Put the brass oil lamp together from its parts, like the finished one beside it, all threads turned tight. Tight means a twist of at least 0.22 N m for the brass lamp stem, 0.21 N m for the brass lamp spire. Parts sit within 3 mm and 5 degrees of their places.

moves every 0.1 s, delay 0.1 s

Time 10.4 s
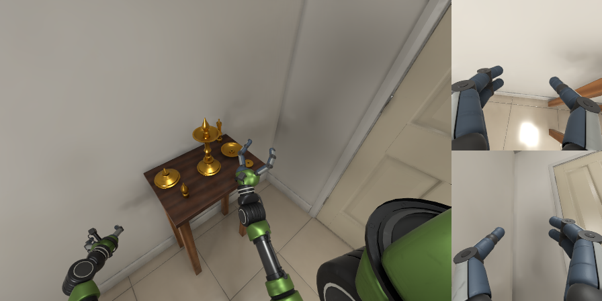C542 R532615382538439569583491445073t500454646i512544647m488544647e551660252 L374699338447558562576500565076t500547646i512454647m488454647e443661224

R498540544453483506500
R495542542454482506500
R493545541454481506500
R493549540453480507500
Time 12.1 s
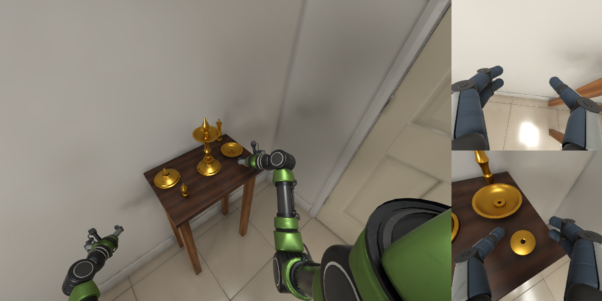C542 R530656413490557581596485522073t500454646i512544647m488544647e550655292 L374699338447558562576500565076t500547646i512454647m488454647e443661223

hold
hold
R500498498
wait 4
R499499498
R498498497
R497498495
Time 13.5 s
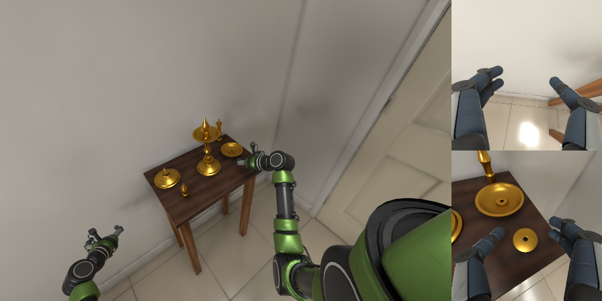C542 R529657411490557581596485522073t500454646i512544647m488544647e550656290 L374699338447558562576500565076t500547646i512454647m488454647e443661223

R500516499
R500517499
R500515499t500504500i500496500m500496500
R500511499t500505500i500495500m500495500
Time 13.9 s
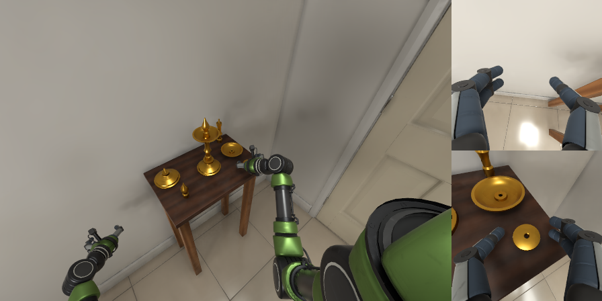C542 R529662411490557581596485523072t500455646i512544647m488544647e550656288 L374699338447558562576500565076t500547646i512454647m488454647e443661223

R500507499
R500504499t500505500i500495500m500495500
Rt500503500i500498500m500498500
Rt500510499i500493499m500493499
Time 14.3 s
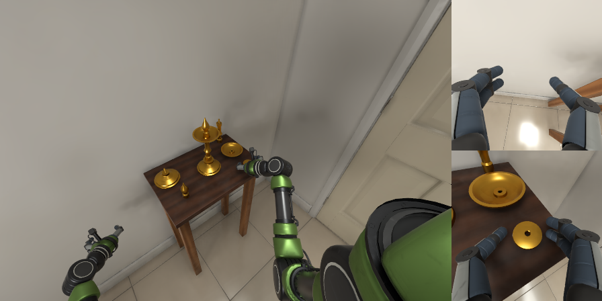C542 R529664411489557582596486522062t500459646i512538647m488538647e550656288 L374699338447558562576500565076t500547646i512454647m488454647e443661224

Rt500517497i500488498m500488498
Rt500524495i500482497m500482497
Rt500524493i500480496m500480496
Rt500523493i500483496m500477495
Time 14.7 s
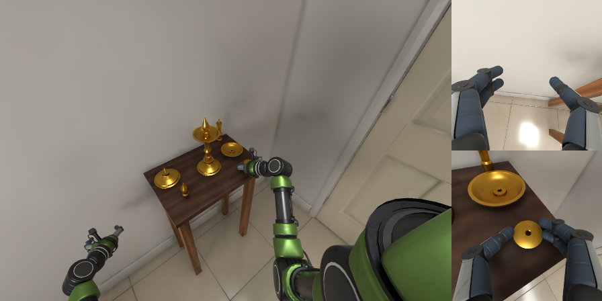C542 R529664411490557581596485522037t500473644i512521644m488533646e550656288 L374699338447558562576500565076t500547646i512454647m488454647e443661223

Ri500488497m500474494
Rt500520494m500471493
Rt500520494i500496500m500469492
Ri500498500
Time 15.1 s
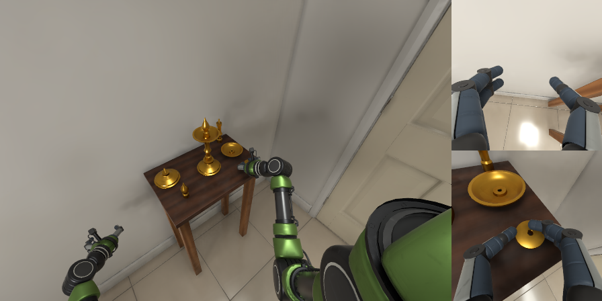C542 R529664411490557581596485522029t500476644i512509641m488535647e550656288 L374699338447558562576500565076t500547646i512454647m488454647e443661224

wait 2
R501492500
R499483498
R489470493500499500500
R476460485500499499500t500514496i500502501m500471492
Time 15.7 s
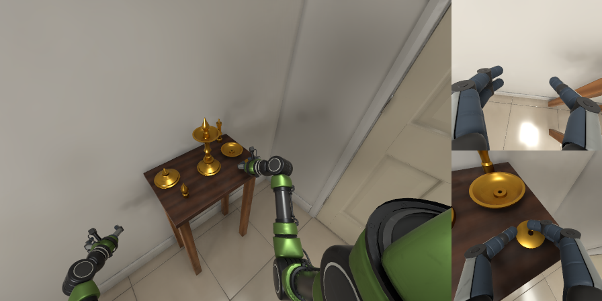C542 R528661411490558581596485523029t500476644i512509641m488535647e549656288 L374699338447558562576500565076t500547646i512454647m488454647e443661223

R460461475500497498500t500509498i500506502m500474494
R448467468500496498500t500512497i500504502m500472493
R440475464500495499500t500516495i500499500m500471492
R436479464501495500500t500520493i500496498m500471491
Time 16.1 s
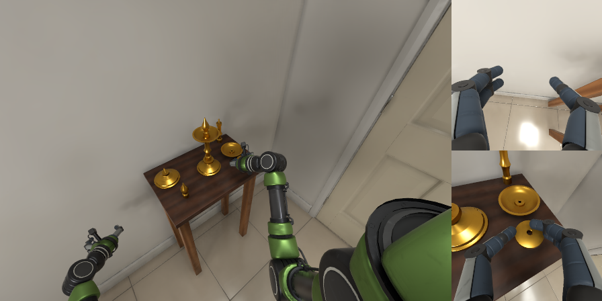C542 R514650403488558581595483526032t500474645i512513643m488534647e546657287 L374699338447558562576500565076t500547646i512454647m488454647e443661223

R433481465501495500500t500522492i500494498m500469491
R432483467500495500500
R430483470500494500500t500522492m500468490
R429484475500494501500
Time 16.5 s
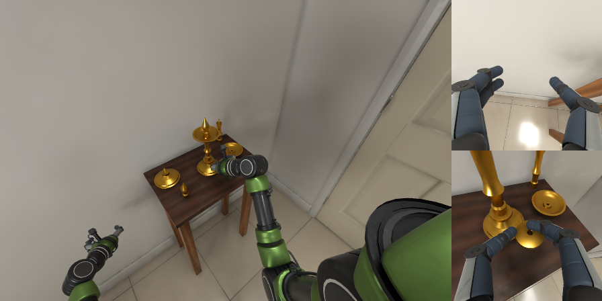C542 R494645392484558580594483531028t500475644i512507641m488534647e541657284 L374699338447558562576500565076t500547646i512454647m488454647e443661223

R427486480500494501500
R426488485500495501500
R425489490500495500500
R424489494500496500500
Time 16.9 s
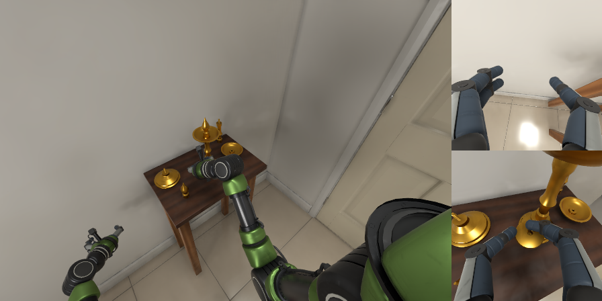C542 R471641388480558579592484536028t500475644i512507641m488534647e533655288 L374699338447558562576500565076t500547646i512454647m488454647e443661223

R424488497500496500500
R424489499500496501500
R426492501500496501500
R431498502500496500500
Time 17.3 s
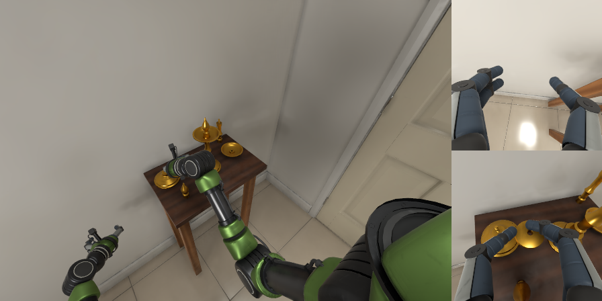C543 R447639386476558578590484540028t500475644i512507641m488534647e523650294 L375699336446558561575500566076t500547646i512454647m488454647e445661222

R448508502
R468516501501497500500
R486519500
R496516499501499501500
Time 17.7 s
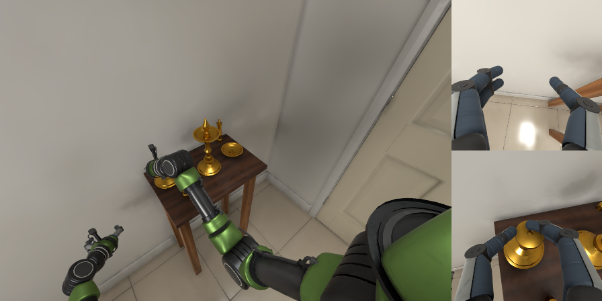C543 R433643387474558577589483543028t500475644i512507641m488534647e517647295 L375699336446558561575500566076t500547646i512454647m488454647e446661222

R500510499
hold
hold
hold
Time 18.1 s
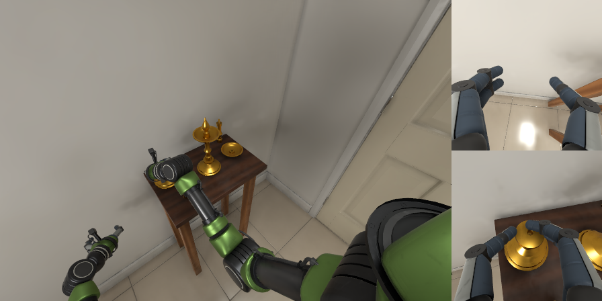C543 R433645387473557577589484543028t500475644i512507641m488534647e517648295 L375699336446558561575500566076t500547646i512454647m488454647e445661222

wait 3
R502499500
hold
hold
R503500498500500499500
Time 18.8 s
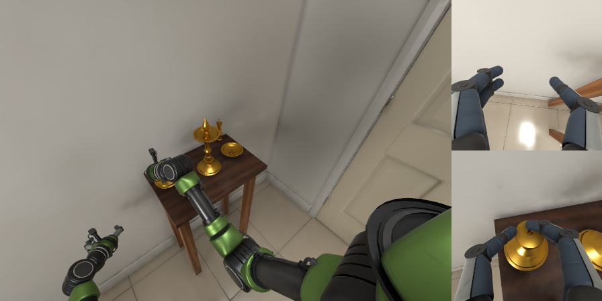C543 R433646387473557577589484543028t500475644i512507641m488534647e517648295 L375699336446558561575500566076t500547646i512454647m488454647e446661222

R504502498
R503504498501500498500t500521493m500467489
R502505498501500499500
R501505499
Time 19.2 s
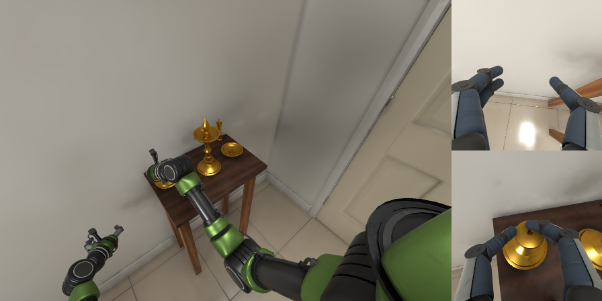C543 R434647387474557578588482543028t500475644i512507641m488534647e518649294 L375699336446558561575500566076t500547646i512454647m488454647e446661222

R501506499
R501507499
R502509499
R502510500
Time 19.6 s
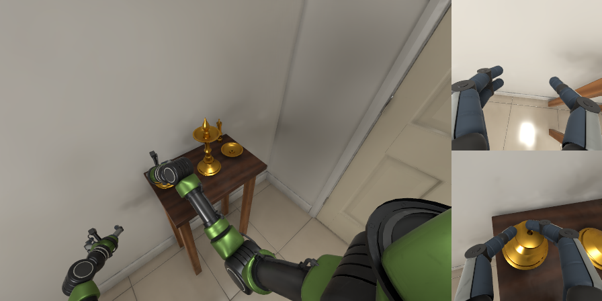C543 R434649386474557578588482543028t500475644i512507641m488534647e519649293 L375699336446558561575500566076t500547646i512454647m488454647e446661222

R502509500
R501509500
R501507499
R501506499
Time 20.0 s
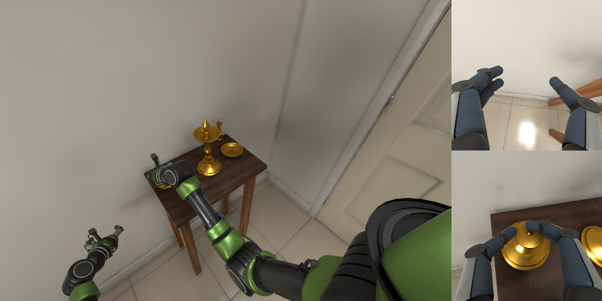C543 R434652387474557578589482543028t500475645i512507641m488534647e519650293 L375699336446558561575500566076t500547646i512454647m488454647e446661222

R501504499t500516495m500475493
Rt500505499m500491499
Rt500499500i500501500m500501500
Rt500498500i500502500m500502500
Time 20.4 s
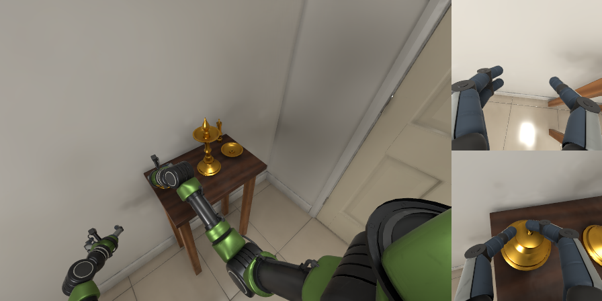C542 R434652388475557578589482542030t500474645i512507641m488535648e518649293 L375699338447558562576500565076t500547646i512454647m488454647e444661223

Rt500497500i500504501m500503500
Rt500496500i500505501m500504500
Rt500488500i500523504m500511499
Rt500486500i500538505
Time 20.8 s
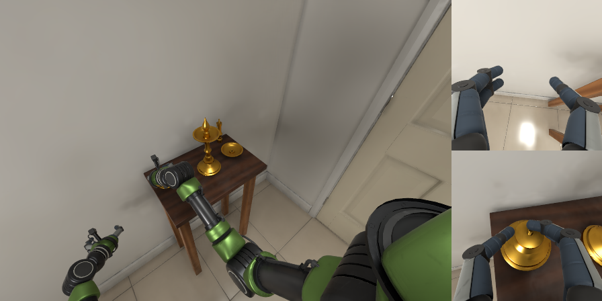C542 R434653388475557578589482542042t500468645i512514642m488540647e518649293 L375699338447558562576500565076t500547646i512454647m488454647e444661224

Ri500538503m500505499
Ri500517501m500499499
Ri500502500m500496500
hold
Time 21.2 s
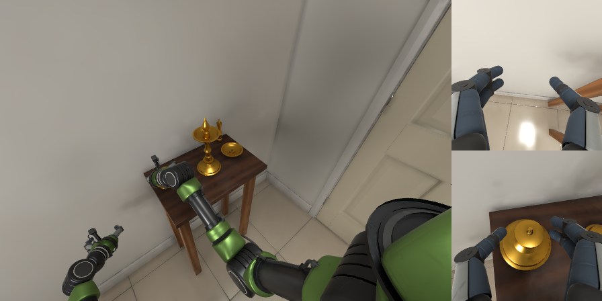C543 R434654386474557578589482543070t500457645i512545646m488544646e520650292 L375699336446558561575500566076t500547646i512454647m488454647e445661222

R501499500
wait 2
R501491499 L509490505501505500500t500502500i500499500m500499500
R501481500t500505500i500495500m500496500 L518480511501512501500
R503465505502497498500t500512500i500488500m500488500 L531465520502521501500
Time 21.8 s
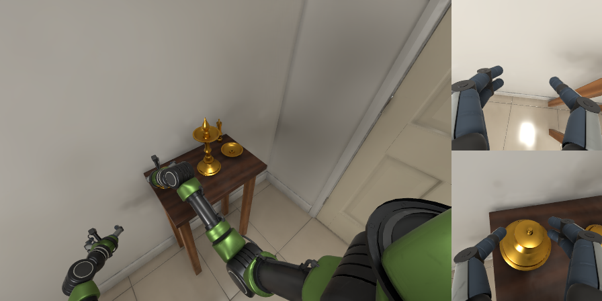C543 R434653387474557578589482543067t500457645i512542646m488542647e519650293 L376698337447557562576500565077t500548646i512453647m488453647e445661222

R507453513504494494500t500512500i500488500m500488500 L541454526502528502500
R513449530508486487500t500503500i500498500m500498500 L547446531503534503500
R519450546510481482500t500510498i500492499m500492498 L551442533504536503500
R524450557507481480500t500501500i500499500m500498500 L552441533504538503500
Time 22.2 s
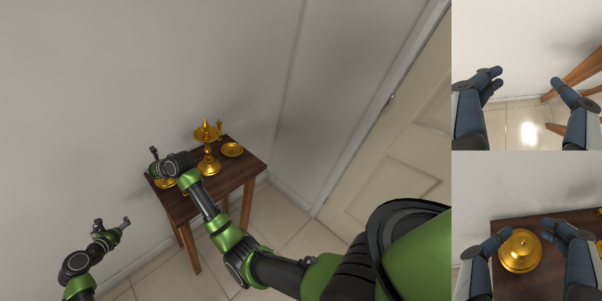C542 R436639393473555579584473548048t500468645i512533646m488533647e515643302 L388684347467555577592500539079t500549646i512453647m488453647e440660228

R527448560501487482500t500509498i500492499m500492499 L553440533505538504500
R532444556491499487500t500499501i500499501m500499501 L553440532505538504500
R536442552484511492500t500504500i500496500m500497500 L554441532505538505500
R544444549478520497500t500497502i500501501m500502501 L555441533504540505500
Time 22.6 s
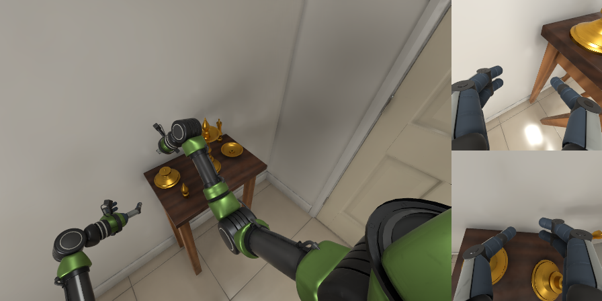C543 R444624410473560575570459558037t500473644i512528646m488527646e511628320 L405667356496550586600503502079t500549646i512453647m488453647e435658239

R551451548475524501500m500501500 L555445535504540505500
R559465548475524506500 L552459539504537505500
R564479548477522510500 L547476542503531504500
R568496547482518513500 L536493537502521502500
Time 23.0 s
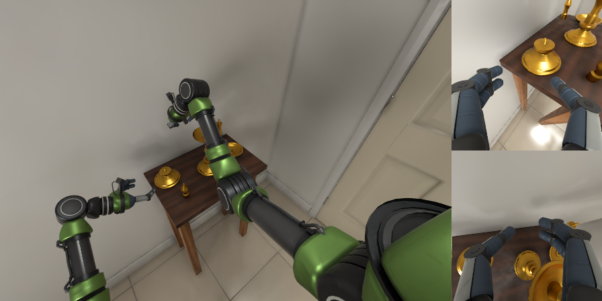C543 R459611425489578562583474548039t500471646i512528647m488528646e514608336 L422652367529547583592510463079t500549646i512453647m488453647e428651257

R570509544488514516500 L525503529
R569524538496510517500 L515508519
R566535530504507517500 L509509512
R560544520511504515500 L504506507
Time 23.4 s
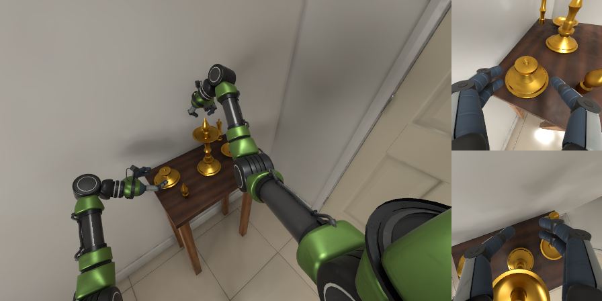C543 R480614438484583553593494537039t500471646i512528647m488528646e528608341 L430652376540547579586511450079t500549646i512453647m488453647e427647264

R551548511516501512500
R538545505517500509500
R525539503515500506500
R512528504510500503500
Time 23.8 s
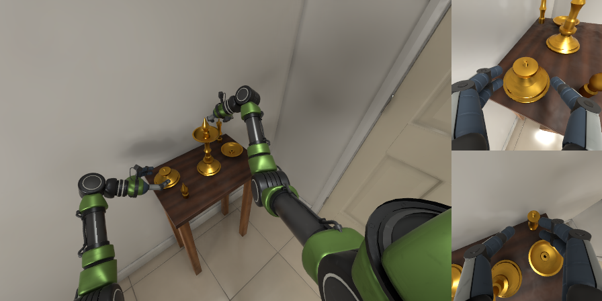C543 R494628443475572565593501535039t500471646i512528647m488528646e539623334 L430654378540547579586511450079t500549646i512453647m488453647e427646265

R504519505
hold
hold
hold
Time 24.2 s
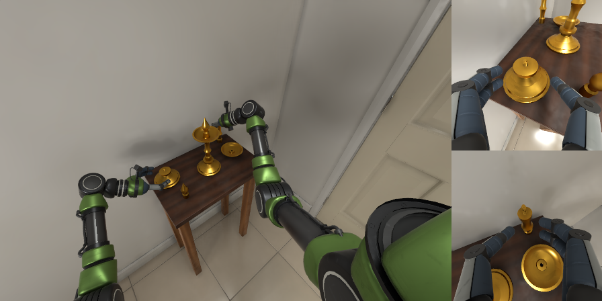C543 R496634445474567569594500535039t500471646i512528647m488528646e540626332 L430654378540547579586511450079t500549646i512453647m488453647e427646265

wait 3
R499499499 L500499498
L500498498
hold
R499499498
hold
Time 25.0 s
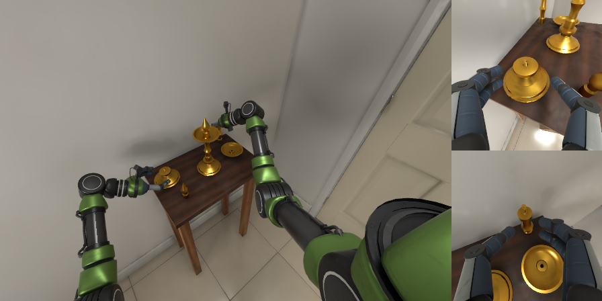C543 R496634445474567569594500535039t500471646i512528647m488528646e540626332 L430653377540547579586511450079t500549646i512453647m488453647e427646265

hold
hold
R499503502 L502503503
R497508506 L505508508
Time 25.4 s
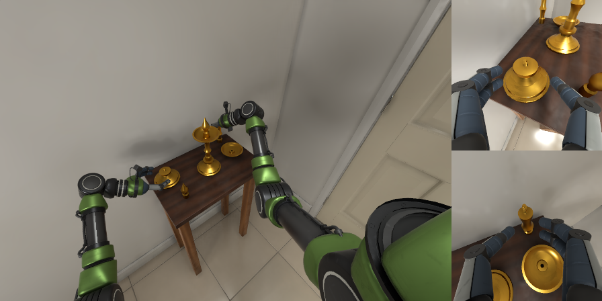C543 R496635445474567569594500535039t500471646i512528647m488528646e539626332 L430653378540547579586511450079t500549646i512453647m488453647e427646265

R495514511 L507512513
R494517514 L508515516
R493519515 L507514515
R494520514 L506513513
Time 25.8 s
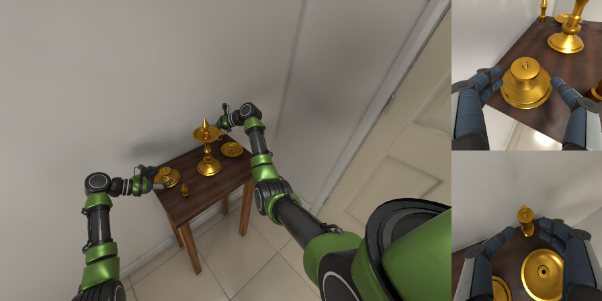C543 R494640449474567569594500535039t500471646i512528647m488528646e539623334 L433658382540547579586511450079t500549646i512453647m488453647e427645268

R495517512 L505510510
R496514510t500503500i500496500m500496500 L504509506
R497510507t500505498i500496499m500497499 L502507503
R498506505t500504500i500497500m500498500 L501506501
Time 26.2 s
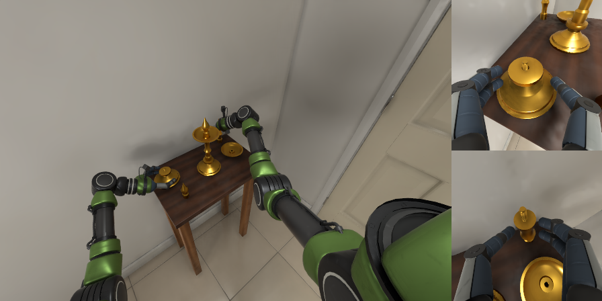C543 R493645453474567569594500535035t500474645i512525647m488526646e538620336 L434661385540547579586511450079t500549646i512453647m488453647e428644269

Rt500510500i500490500m500491500 L500504499
Rt500511500i500489500m500489500 L500504499
R500500499t500511500i500488500m500489500 L500504499
Rt500499500i500495500m500496500
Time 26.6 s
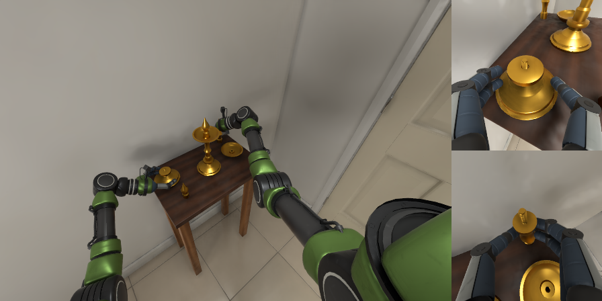C543 R492646454474567569594500535016t500483646i512516647m488517646e538619337 L434662385540546579586511450079t500549646i512453647m488452647e428644270

R500500499t500504499i500497499
Rt500513494i500492496m500493497 Lm500500499
Rt500521491i500487494m500488495
Rt500522490i500484493m500486494
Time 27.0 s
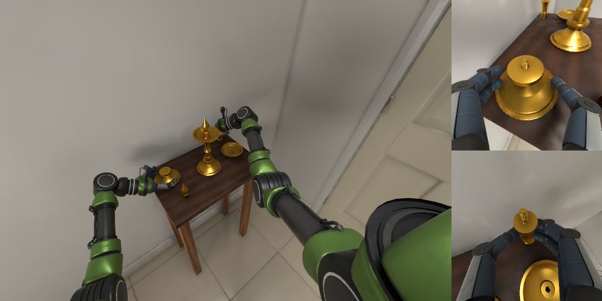C543 R492646454474567569594500535014t500484645i512515647m488516646e537619337 L434662386540546579586511450079t500549646i512453647m488452646e428644270

R500498499m500485494
R500492499t500520491
R500482498 Lt500499500
R499463494i500483493 Lm500501501
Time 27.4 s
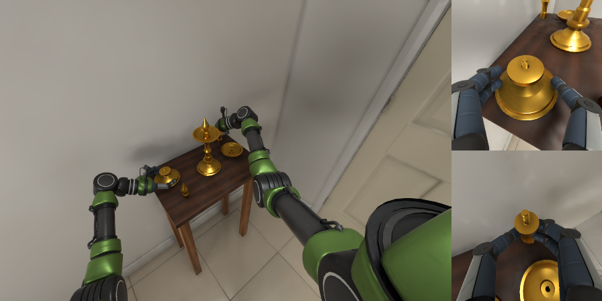C543 R492645454474568569594500535013t500485645i512515647m488516646e537619337 L434662386540546579586511450079t500549645i512453647m488452646e428644270

R498444489
R494432480500501500500
R489429473500502499500
R481431468500503499500
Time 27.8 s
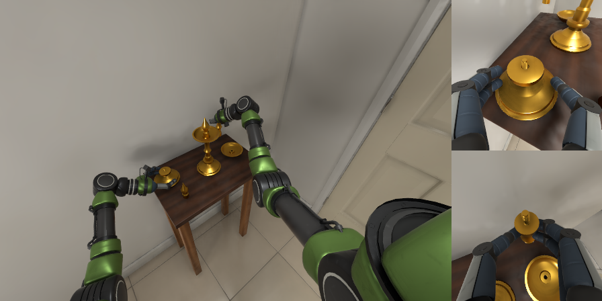C543 R491627449474567569594500535013t500485645i512515647m488516646e536619337 L434662385540546579586511450079t500549645i512453647m488452646e428644270

R473434466500504499500
R463439466500505500500
R455445467500506500500
R447455465500508500500
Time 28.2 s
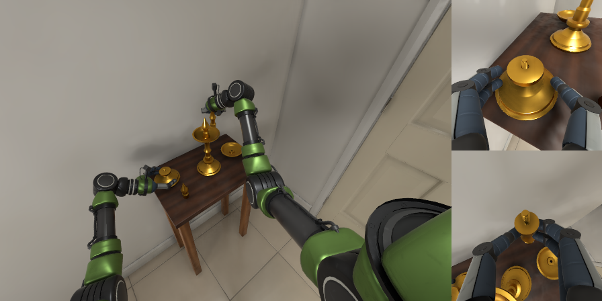C543 R482608440478568570595500530013t500485645i512515647m488516646e530618336 L434662385540546579586511450079t500549645i512453647m488452647e428644270

R442465462500509500500
R440480457500512500500 Lm500502501
R441493453500513500500
R444506448500514500500
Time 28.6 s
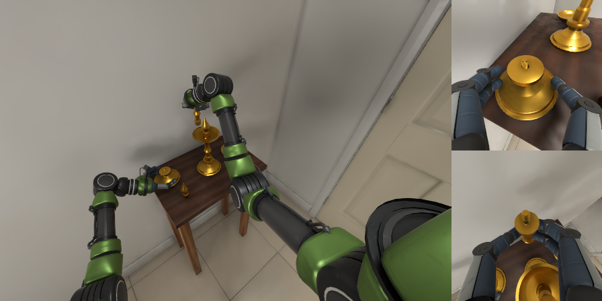C543 R464601427486568572598499519013t500485645i512515647m488516646e517618331 L434662385540546579586511450079t500549645i512453647m488452647e428644270

R448514445501515500500
R452521442501515500500
R455524440501515500500 Lm500501500
R458527440501515500500
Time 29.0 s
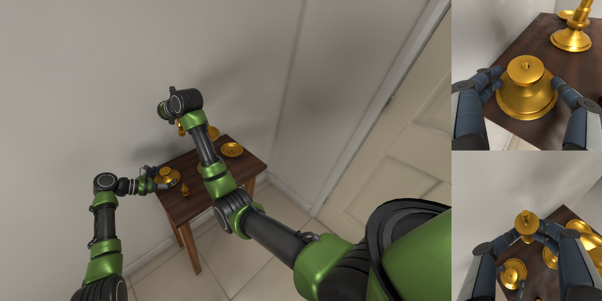C543 R449606410498568574600499503013t500485645i512515647m488516646e506626318 L434662385540546579586511450079t500549645i512453647m488452647e428644270

R460528440500514500500
R463532442500513500500
R467534446500511500500
R477534460501508500500 Lm500502499
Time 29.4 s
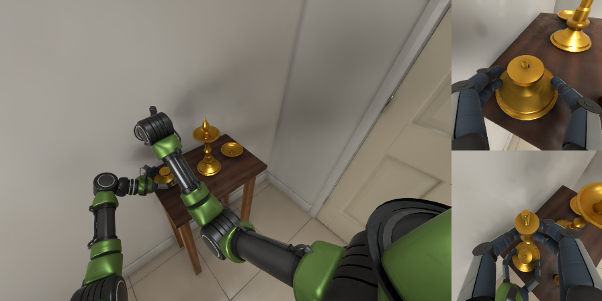C543 R438616393509568573599499489013t500485645i512515647m488516646e500633305 L434662386540546579586511450079t500549645i512453647m488452647e428644270

R486531475501505500500
R495525489
R499518496
hold
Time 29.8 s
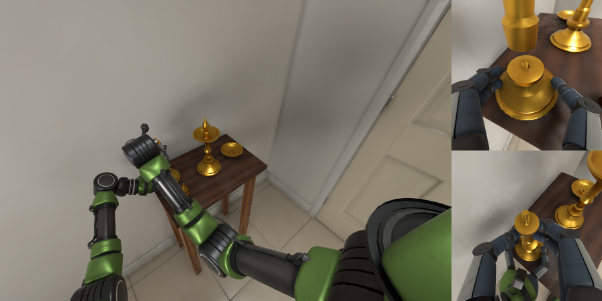C543 R434625387512567573599499484013t500485645i512515647m488516646e501637299 L434662386540546579586511450079t500549645i512453647m488452646e428644270

R500504499 Lm500501501
hold
hold
hold
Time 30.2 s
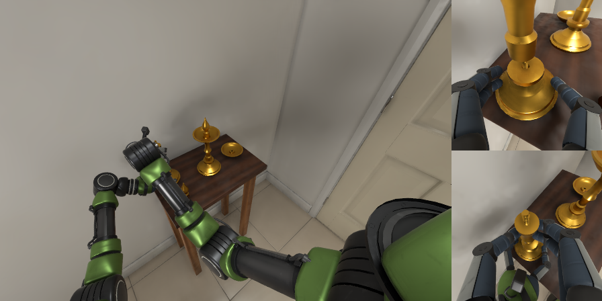C543 R434626387512567573599499485013t500485645i512515647m488516646e501637299 L434662386540546579586511450079t500549645i512453647m488452646e428644270

Lt500498500m500502500
hold
hold
hold
R502499500 Lt500498501
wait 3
Rt500519492 Lt500498500
hold
hold
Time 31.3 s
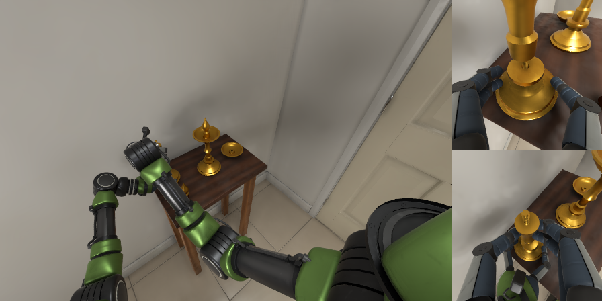C543 R434627387512567573599499485013t500485645i512515647m488516646e501637299 L434662386540546579586511450079t500549646i512453647m488452646e428644270

R501499499499500500500
R500500498498500500500
R500501498497500500500
R500501498497500500500
R501502499 Lt500498500
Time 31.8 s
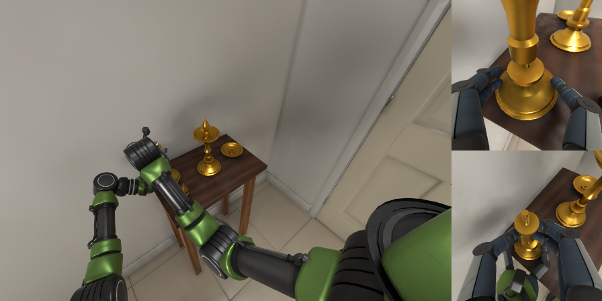C543 R434627386512569571599499485013t500485645i512515647m488516646e501637299 L434662386540546579586511450079t500549646i512453647m488452646e428644270

R501502499
R501503499
R501503499 Lm500502501
R501503499
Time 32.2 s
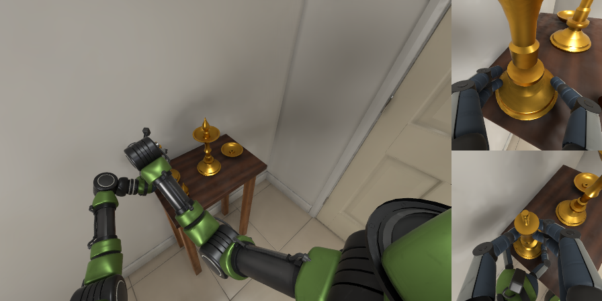C543 R434629386512570571599498485013t500485645i512515647m488516646e501637299 L434662386540546579586511450079t500549646i512453647m488452647e428644270

R501503499
R501503499 Lm500502500
hold
R500501499
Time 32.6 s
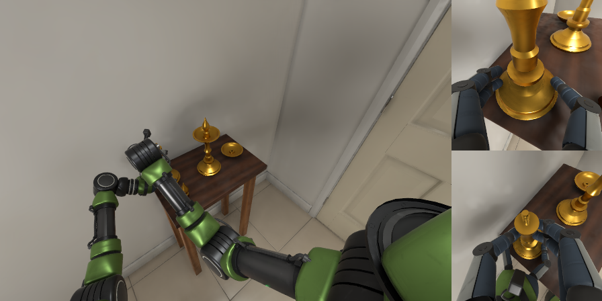C543 R434630386512570571599498485013t500485645i512515647m488516646e502638299 L434662386540546579586511450079t500549646i512453647m488452647e428644270

Rm500484493
R501499499
hold
Lt500498500
hold
R501500499t500514494i500487495m500488496
Rt500505499i500496499m500496499
Rt500499500i500501500m500501500
Rt500498500i500502500m500502500
Rt500497500i500503500m500503500 Lm500502500
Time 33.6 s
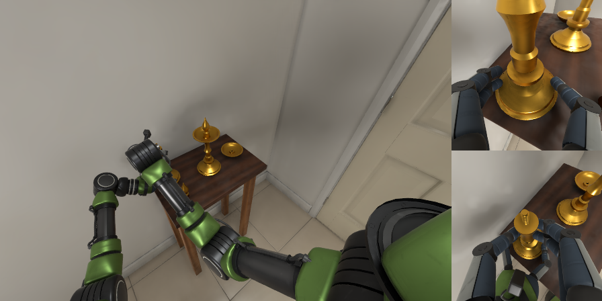C543 R434630386512570571599499485018t500482646i512517647m488517646e502638299 L434662386540546579586511450079t500549645i512453647m488452647e428644270

Rt500496500i500504500m500504500
Rt500488500i500512500m500512500
Rt500485500i500514500m500514500
hold
hold
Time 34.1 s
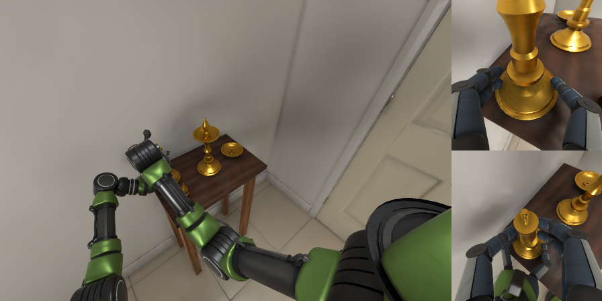C543 R434630386512570571599498485042t500470646i512529647m488529646e502638299 L434662386540546579586511450079t500549645i512453647m488452647e428644270

Rm500503500
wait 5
R500498499
R500494495
R499487490499500500500t500501500i500499500
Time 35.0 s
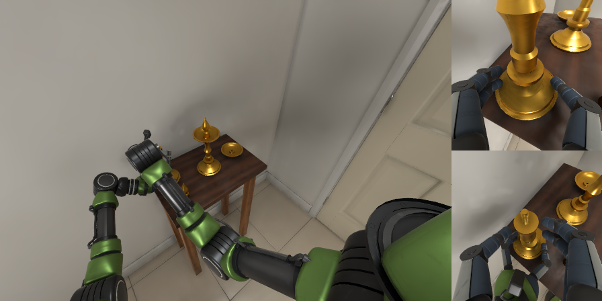C543 R434630386512570571599498485050t500466646i512533647m488533646e502638299 L434662386540546579586511450079t500549645i512453647m488452647e428644270

R498478482497499499500t500504499i500496499m500497500
R497470479493497497500t500502500i500499500m500498501 Lm500503500
R499467483484491493500t500503499i500497499m500497500 Lm500503499
R502466493475484490500t500499500i500501500m500499500
